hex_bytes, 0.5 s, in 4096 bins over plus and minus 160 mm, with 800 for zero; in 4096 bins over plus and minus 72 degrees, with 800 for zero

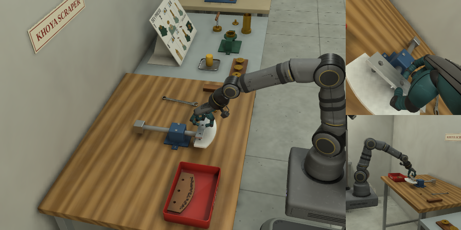R 55 939 1064, 1 100 -1, -96 1 28, 12, tips 15 22 91, 15 56 92, 5 38 53. Base. Camera 1023, -4 63 77, 100 6 0

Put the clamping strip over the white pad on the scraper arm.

7FE7FE83F7DD8057F2FFF800800800800800800800800800800800800
